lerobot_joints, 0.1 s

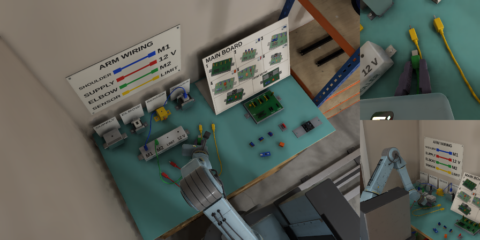R joints 69 43 -22 129 -155 37 -1, -4 -507 18, -44 -62 -65, -82 57 1, 16. Torso joints 510. Base. Camera 267 -184 1306, -18 -33 -93, -87 50 -1
{"j1.pos": 69.2, "j2.pos": 42.9, "j3.pos": -22.2, "j4.pos": 129.1, "j5.pos": -155.4, "j6.pos": 37.3, "j7.pos": -1.4, "grip.pos": 22, "t1.pos": 509.7, "forward.pos": 0.0, "left.pos": 0.0, "turn_left.pos": 0.0}

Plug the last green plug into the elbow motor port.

{"j1.pos": 68.6, "j2.pos": 41.5, "j3.pos": -22.9, "j4.pos": 129.1, "j5.pos": -154.3, "j6.pos": 35.8, "j7.pos": -2.3, "grip.pos": 0, "t1.pos": 509.6, "forward.pos": -0.2, "left.pos": 0.0, "turn_left.pos": 0.0}
